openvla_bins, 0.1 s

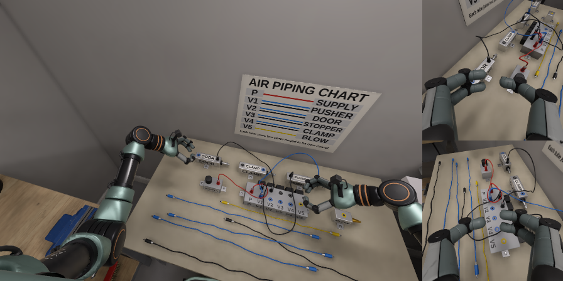R 323 187 639, -69 18 70, 43 -68 59, 21, tips 0 -20 129, 12 19 130, -12 19 131. L -74 50 774, 75 25 61, 27 73 -63, 21, tips 0 19 129, 12 -18 131, -12 -18 131. Base. Camera 769, 0 -66 -75

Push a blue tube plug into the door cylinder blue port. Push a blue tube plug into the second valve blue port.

135 136 121 118 140 110 43 128 128 128 128 128 128 128 128 128 113 134 121 122 117 150 42 128 128 128 128 128 128 128 128 128 128 128 128
